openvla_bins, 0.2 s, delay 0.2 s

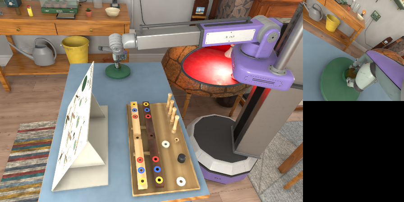R -206 -223 1230, -9 74 66, 5 -66 75, 25, tips 15 25 122, 24 65 123, 7 66 122, -8 28 65, -17 31 56. Camera 730, 8 -74 -67

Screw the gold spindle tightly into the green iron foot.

128 128 128 130 113 116 75 128 127 128 128 128 128 128 129 128 128 128 128 128 128 128
